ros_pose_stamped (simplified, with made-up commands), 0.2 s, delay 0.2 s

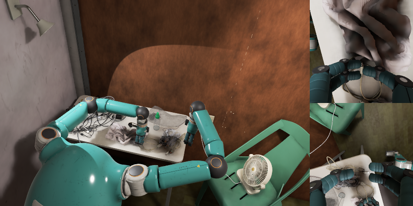R 502 -347 171, 0 0 -100, -100 5 0, 27, tips 0 -22 129, 12 21 131, -12 21 131. L 496 -62 15, 0 0 -100, 100 7 0, 1, tips 0 10 129, 12 -8 130, -12 -7 130. Camera -448 -496 1249, 70 27 -66, 41 -91 6
right_pose: {position: {x: 0.5019, y: -0.3473, z: 0.1708}, orientation: {x: -0.688, y: 0.725, z: -0.001, w: 0.001}}
right_gripper: {position: 0.0266}
right_thumb: {thumb_x: 0.0000, thumb_y: -0.0224, thumb_z: 0.1294}
right_index: {index_x: 0.0115, index_y: 0.0214, index_z: 0.1305}
right_middle: {middle_x: -0.0115, middle_y: 0.0211, middle_z: 0.1307}
left_pose: {position: {x: 0.4965, y: -0.0620, z: 0.0150}, orientation: {x: 0.682, y: 0.731, z: 0.001, w: 0.001}}
left_gripper: {position: 0.0008}
left_thumb: {thumb_x: 0.0000, thumb_y: 0.0104, thumb_z: 0.1289}
left_index: {index_x: 0.0115, index_y: -0.0076, index_z: 0.1305}
left_middle: {middle_x: -0.0115, middle_y: -0.0073, middle_z: 0.1303}

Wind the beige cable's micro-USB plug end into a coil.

right_pose: {position: {x: 0.5019, y: -0.3475, z: 0.1707}, orientation: {x: -0.689, y: 0.725, z: -0.001, w: 0.002}}
right_index: {index_x: 0.0115, index_y: 0.0217, index_z: 0.1305}
right_middle: {middle_x: -0.0115, middle_y: 0.0217, middle_z: 0.1311}
left_pose: {position: {x: 0.4842, y: -0.0878, z: 0.0053}, orientation: {x: 0.713, y: 0.701, z: 0.004, w: 0.000}}
left_gripper: {position: 0.0000}
left_thumb: {thumb_x: 0.0000, thumb_y: 0.0046, thumb_z: 0.1257}
left_index: {index_x: 0.0115, index_y: -0.0024, index_z: 0.1279}
left_middle: {middle_x: -0.0115, middle_y: -0.0030, middle_z: 0.1278}
